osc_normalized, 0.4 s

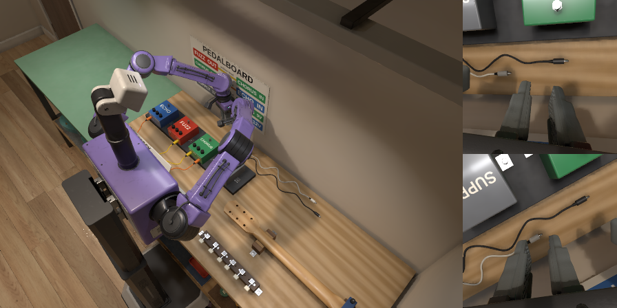R 554 56 1011, 3 17 -99, 20 96 17, 23. L 574 161 1012, -3 -17 -98, 18 97 -17, 23. Base. Camera -99 -709 2214, 38 47 -80, 77 -63 -1

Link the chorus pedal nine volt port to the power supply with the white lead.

[0.086, -0.406, -0.072, -0.001, 0.002, -0.323, 0.52, 0.033, -0.118, -0.072, 0.028, 0.016, 0.485, 0.52, 0.000, 0.000, 0.000]
